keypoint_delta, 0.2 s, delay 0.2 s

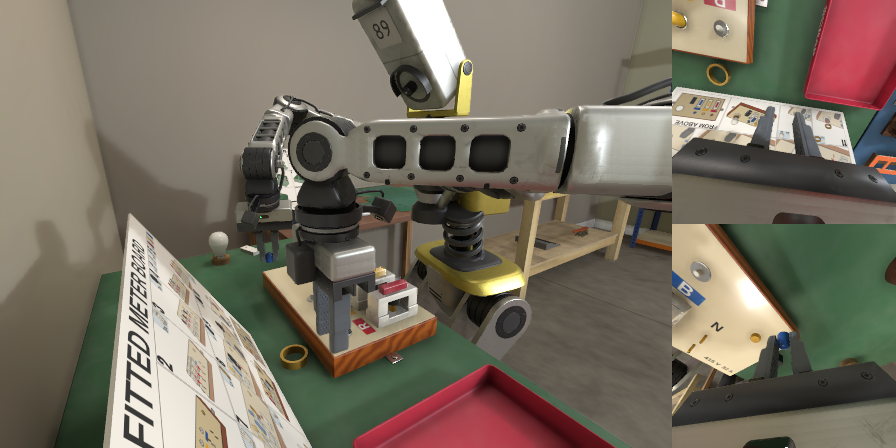R -153 274 673, -3 98 21, -99 0 -14, 17. L -9 232 328, 0 100 0, 45 0 -89, 27. Base. Camera 1183, 0 29 96, 100 2 0

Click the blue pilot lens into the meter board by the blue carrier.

R578502435482500498516500501 L500500500500500500500500500 B500500500
